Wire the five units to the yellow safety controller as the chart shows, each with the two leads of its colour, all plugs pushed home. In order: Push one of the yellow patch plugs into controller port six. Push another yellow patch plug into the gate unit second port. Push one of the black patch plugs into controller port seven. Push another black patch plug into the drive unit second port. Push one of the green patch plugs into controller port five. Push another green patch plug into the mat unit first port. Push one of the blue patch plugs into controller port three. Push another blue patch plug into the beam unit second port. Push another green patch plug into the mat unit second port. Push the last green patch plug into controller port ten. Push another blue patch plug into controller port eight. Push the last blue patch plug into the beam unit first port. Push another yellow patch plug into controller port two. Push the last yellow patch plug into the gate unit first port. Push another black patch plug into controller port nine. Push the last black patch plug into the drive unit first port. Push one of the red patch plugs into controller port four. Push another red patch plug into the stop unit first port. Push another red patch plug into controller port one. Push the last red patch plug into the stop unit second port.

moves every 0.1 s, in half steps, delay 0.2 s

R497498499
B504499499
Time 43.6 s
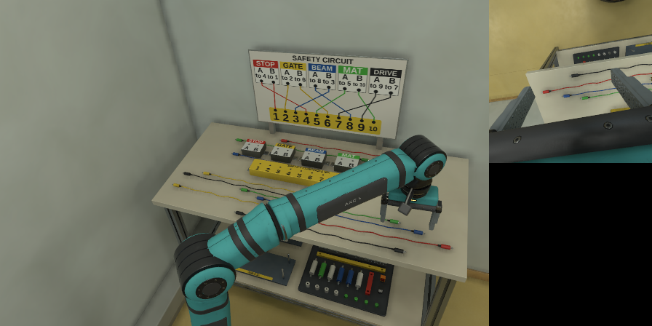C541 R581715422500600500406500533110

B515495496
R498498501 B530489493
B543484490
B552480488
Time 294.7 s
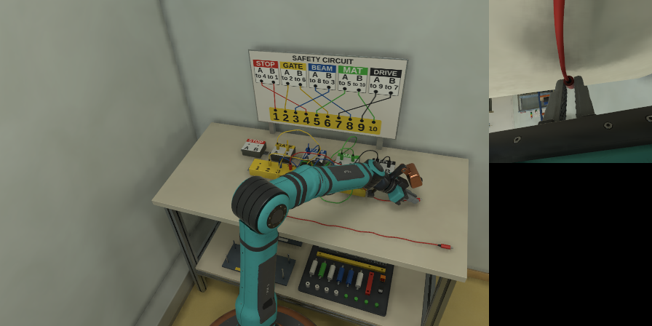C541 R622781500577564498502500600013

R484404500
R484396506500502502500
R476396513500506506500
R455402529502512512500
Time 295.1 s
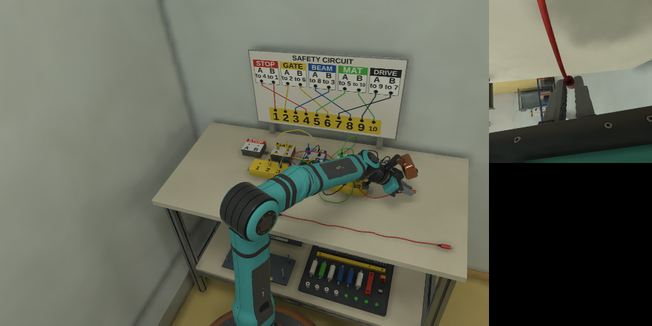C541 R616768500577564498502500600013

R426414549503520522500
R397434569503528530500
R374458588505532536500
R360478596507536540500
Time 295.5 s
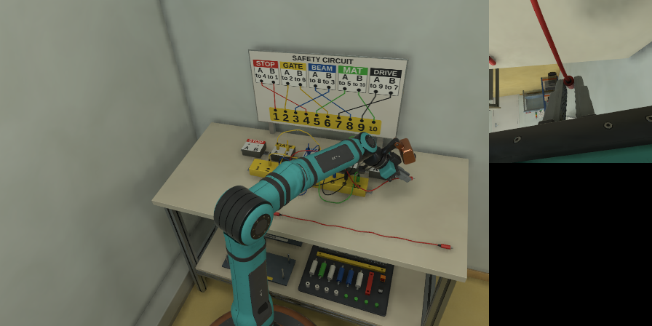C541 R612755503574567496506500600013

R352490600509538543500
R349494601511538545500
R351498601514540544500
R350498602518540543500
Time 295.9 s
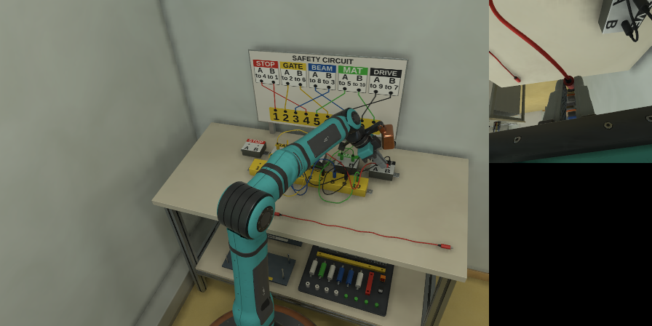C541 R592748517557581486525499597013

R350500601519540540500
R351500602521540539500
R352500601522538538500
R353500602524538539500
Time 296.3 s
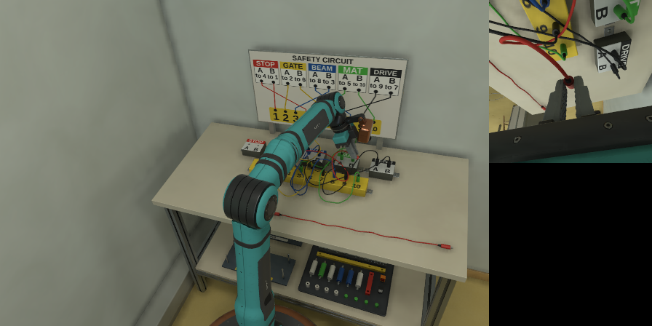C541 R569748533535592483545499589013

R353498601526538538500
R351498601528540536500
R351498602530540535500
R352498601533540532500
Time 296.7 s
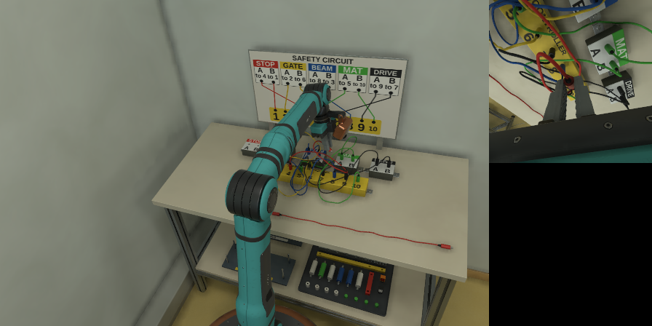C541 R547748549514599490562499579013

R352500600535540530500
R351500599537540528500
R352498600537540528500
R352498602538540526500
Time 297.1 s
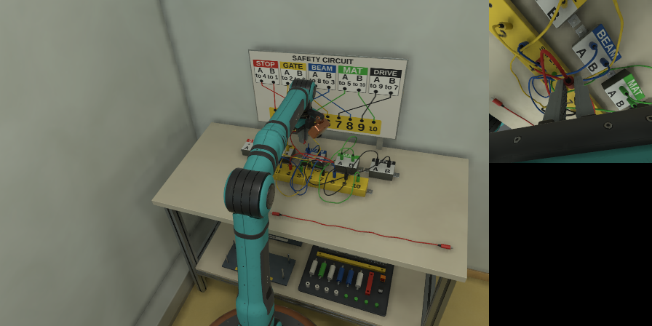C541 R524748565497600505577499564013

R353498601539540524500
R354500602542540520500
R355500600543540518500
R358508598543540516500
